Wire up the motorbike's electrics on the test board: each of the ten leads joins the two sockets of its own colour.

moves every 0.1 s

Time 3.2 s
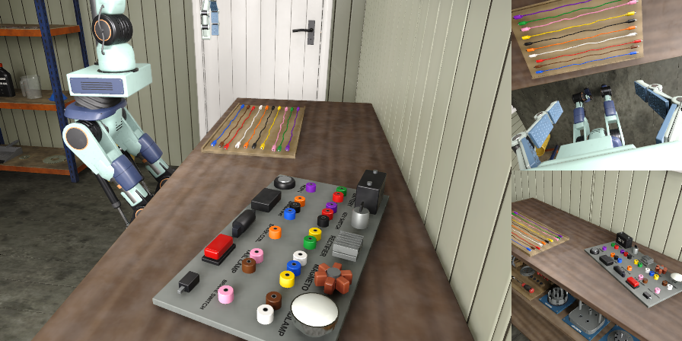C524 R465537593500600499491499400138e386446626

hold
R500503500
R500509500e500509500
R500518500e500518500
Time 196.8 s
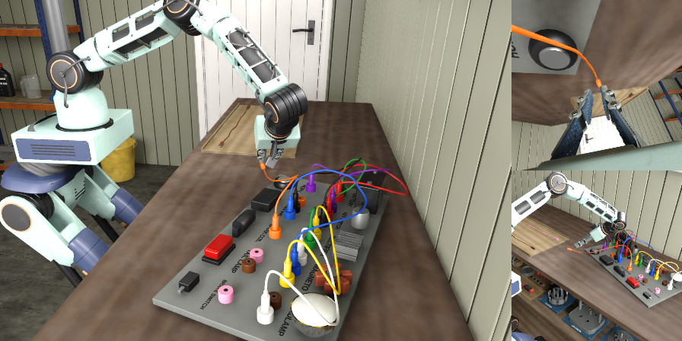C524 R511602492491568573401500488019e463514498

hold
hold
R499502503
R498504508
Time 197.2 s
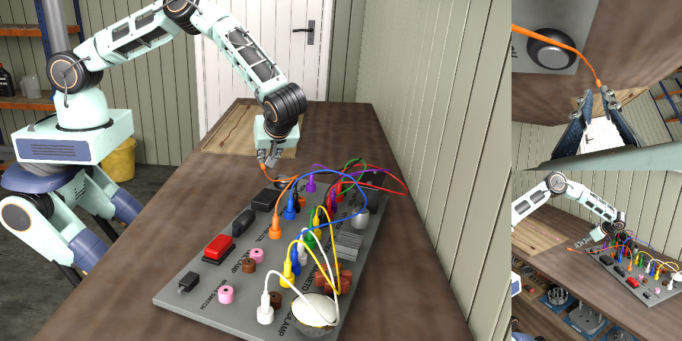C524 R510602493491568572401500488019e463513498

R496506516
R494509522499499500500
R495511521
R496512517
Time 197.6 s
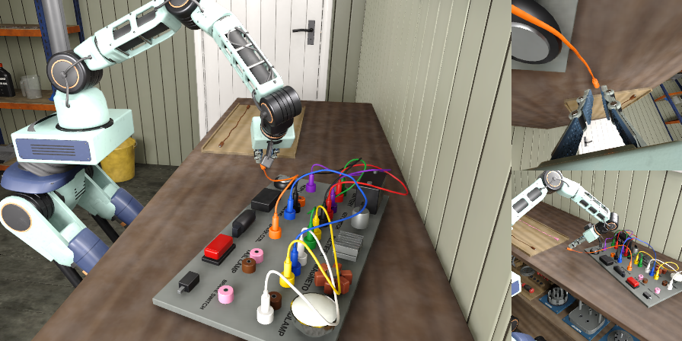C524 R508606501490569572401500487019e463511504

R497512509499500500500
R499511504
R500509501
R501507499
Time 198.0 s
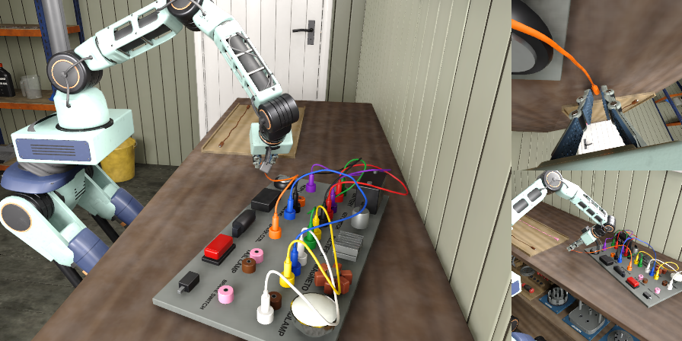C524 R508611503490570571401500487019e464512505

R501504499
hold
hold
R500501500500500500491
R500501500500500500491
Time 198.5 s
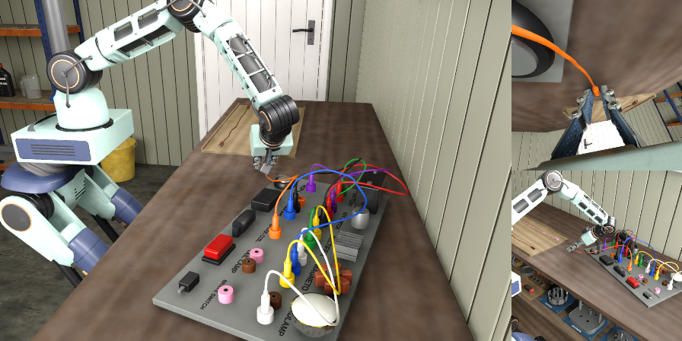C524 R508611503490569571401500487018e464513505

R500501500500500500483
hold
hold
hold
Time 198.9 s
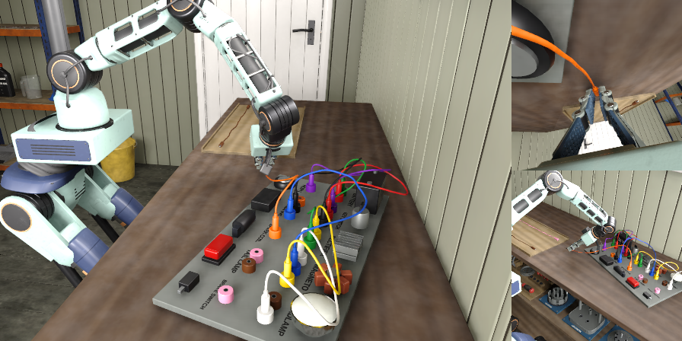C524 R508611503490569571401500487011e464513505

hold
hold
hold
hold
R500495500499500500500e499497506
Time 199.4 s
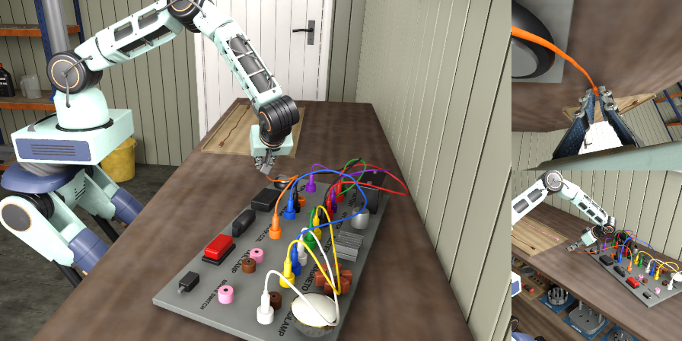C524 R508611503490569571401500487010e464513505

R500488499497500500500
R501477496494500499500
R502467493491499499500
R504460488487497498500
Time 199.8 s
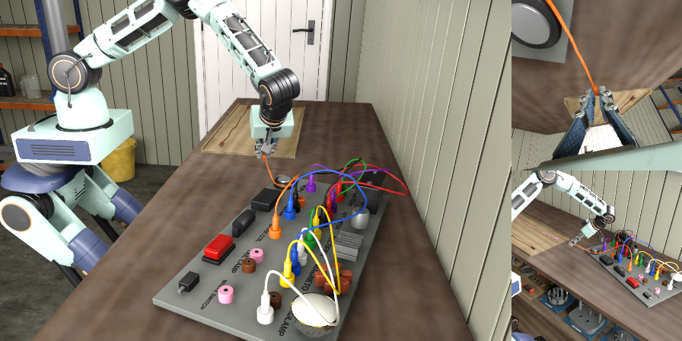C524 R508600500491577563401500486010e461505509

R507457484482496497500
R508457480478496497500e481473527
R509460480477496497500e483478528
R510466477477495496500e484483525
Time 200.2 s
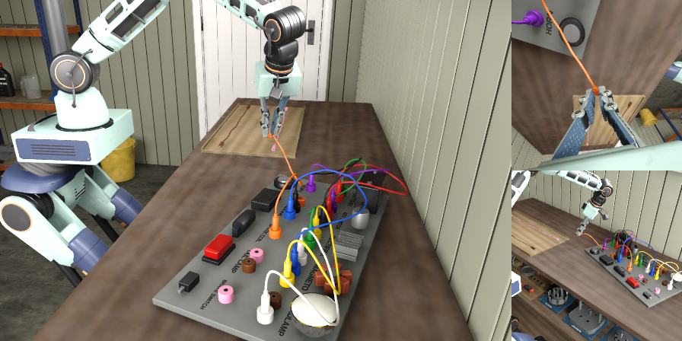C524 R512582492493593535402500480010e453494520

R510471474477495495500
R511478472477495495500
R511484470476495494500
R512491467476495494500
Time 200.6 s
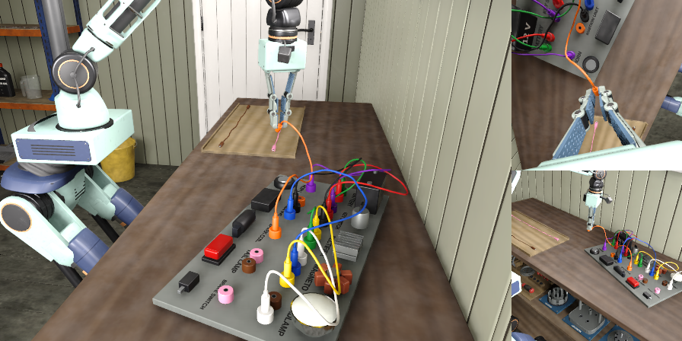C524 R517573479500600500404500473010e447489529

R512496466477496493500
R512500465477496493500
R511501465477495493500e498505525
R511502465477495492500e499508526
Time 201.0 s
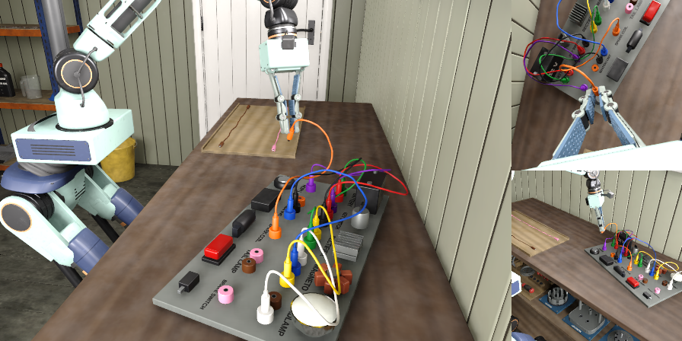C524 R522572464512594468406500466010e445489537

R510506465477495492500
R508518470479496492500
R506531477481496492500
R503539486484497493500
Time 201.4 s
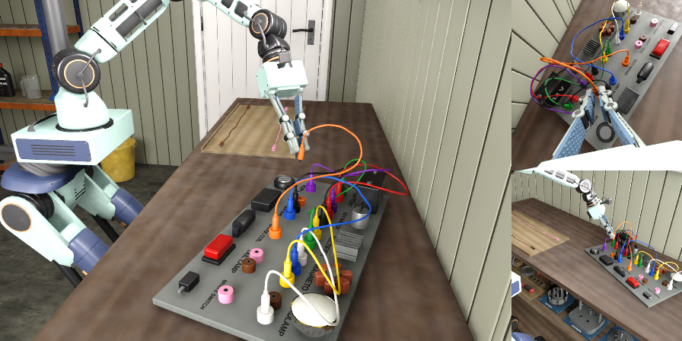C524 R526581452525579443408500460010e447496547

R500540493489498495500
R499534497494499497500
R499525499497500499500
R499516500
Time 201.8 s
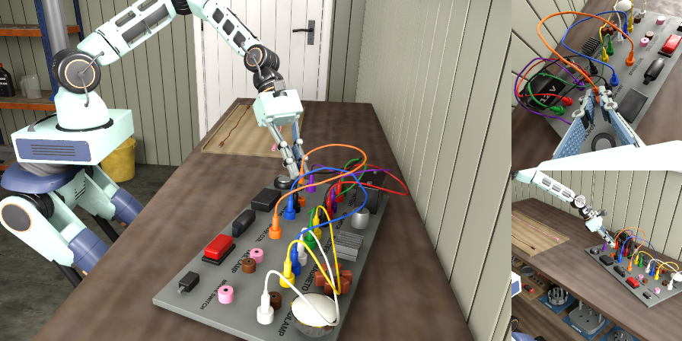C524 R526594451528572437409500459010e451504553

R499511500
R499505500
hold
hold
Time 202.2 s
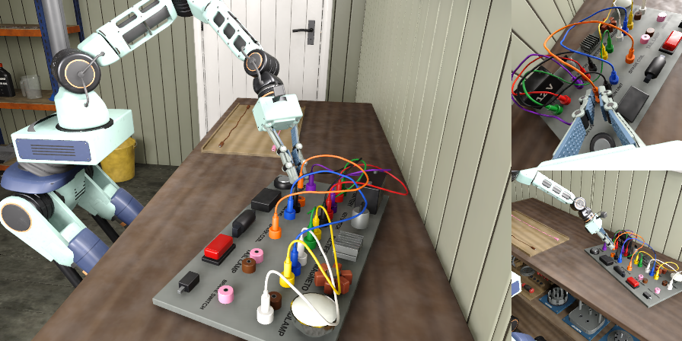C524 R526595451528573437409500459010e452506553

hold
hold
hold
hold
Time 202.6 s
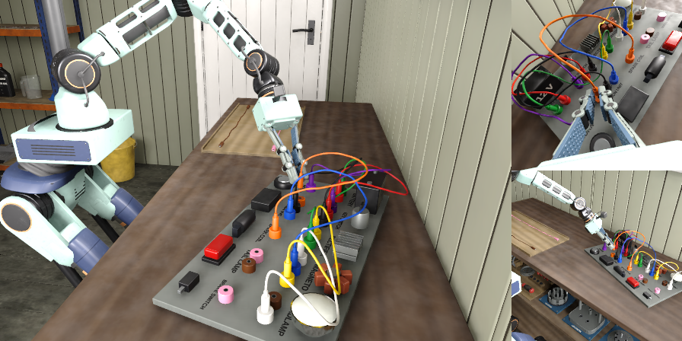C524 R526595451528573437409500459010e452506553

hold
hold
hold
hold
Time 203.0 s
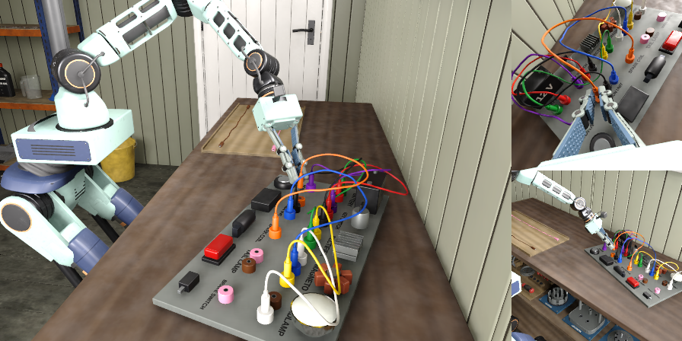C524 R526595451528573437409500459010e452506553

hold
hold
hold
R500503500
R501506500
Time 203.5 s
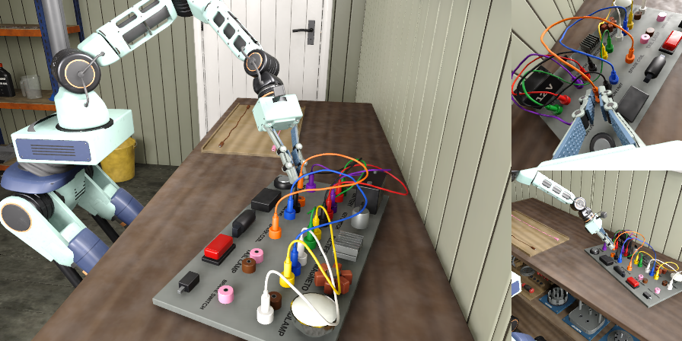C524 R526596451528573437409500459010e452506553

R501509499
R500510499
R500510500
R499510501501500501500
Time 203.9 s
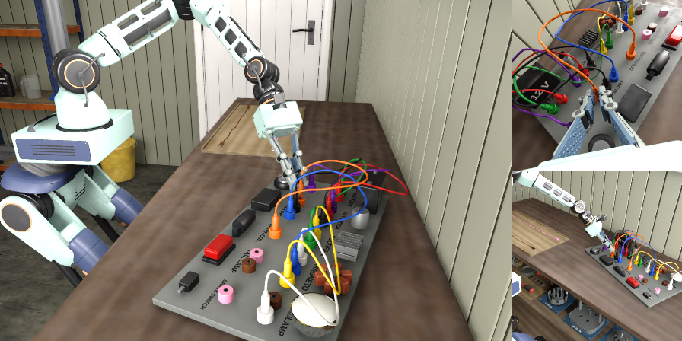C524 R526600451528573437409500459010e454508552

R499511501
R498514501502500502500
R498516501
R497517501503500503500
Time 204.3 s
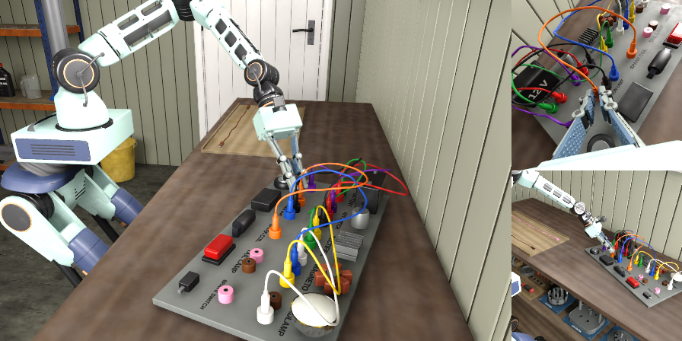C524 R526601451529572437409500459010e454509552

R497517501
R497516501
R498510501502501502500
R499505500501501501500
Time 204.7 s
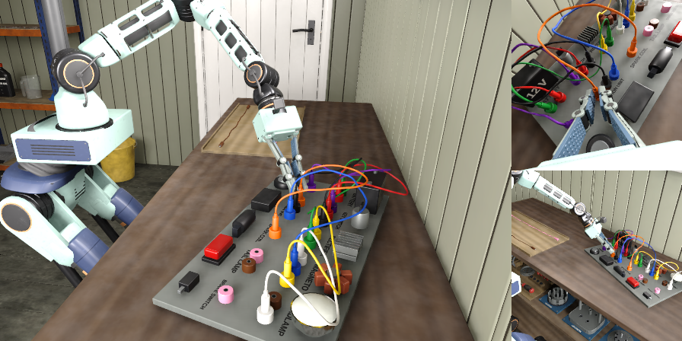C524 R526602451528573437409500459010e455509552

R500501500501500501500
R500498500500500500500
hold
hold
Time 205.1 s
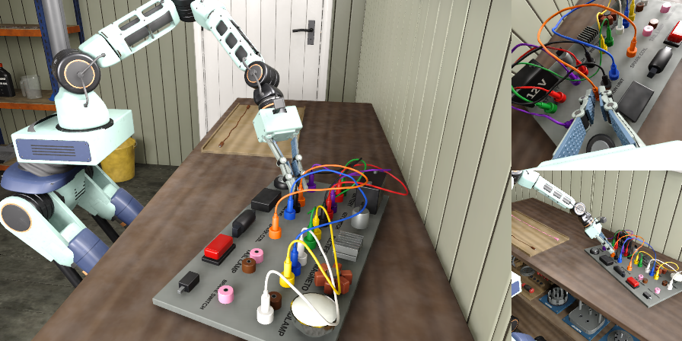C524 R526602451528573437409500459010e454509552

R500497500500500500510
R500497500500500500505
hold
R500501501
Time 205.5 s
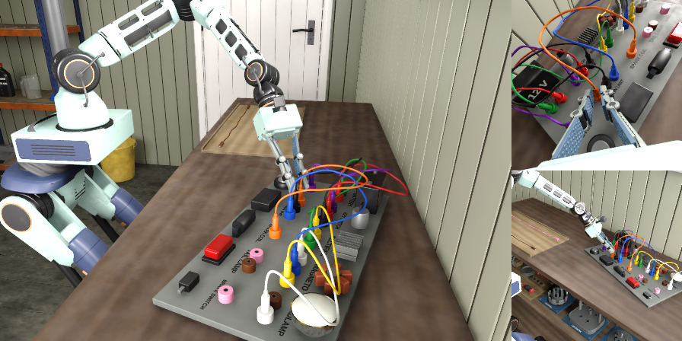C524 R526601451528573437409500459016e454508552

hold
R499496502
R498490505
R495480510501498500500
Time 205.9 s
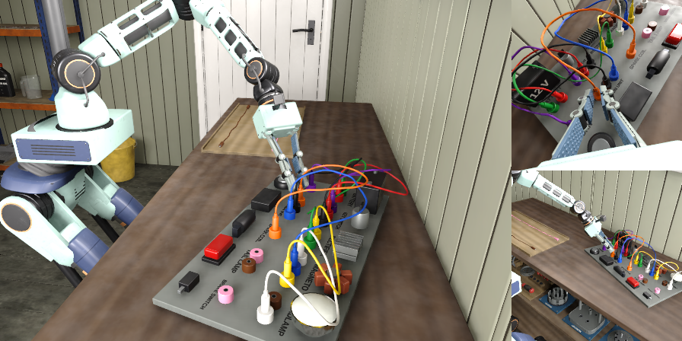C524 R526599452528573437409500459016e453508553

R492472514502496501500
R490467518505490502500
R488468520508484505500
R486470520510481507500
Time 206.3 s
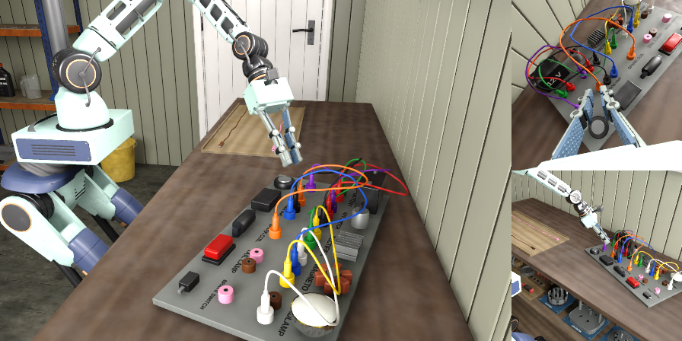C524 R522586460534578447416500446016e440489548

R486475521511479508500
R487482523511478509500
R486487525510478510500e473476467
R485493528509478511500
